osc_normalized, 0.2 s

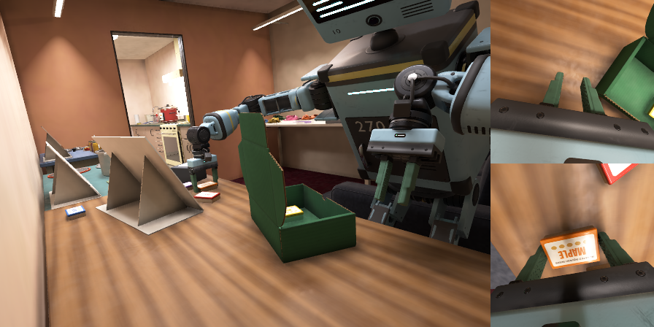R 448 -560 15, -1 -1 -100, 100 6 -1, 83. L 452 190 132, 50 3 -87, 4 -100 -1, 30. Base. Camera 930 436 321, -55 -81 -21, -81 58 -11

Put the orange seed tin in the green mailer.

[0.002, 0.000, -0.001, 0.000, 0.000, 0.000, -0.26, 0.000, 0.000, 0.000, 0.000, 0.000, 0.000, 0.45, 0.000, 0.000, 0.000]
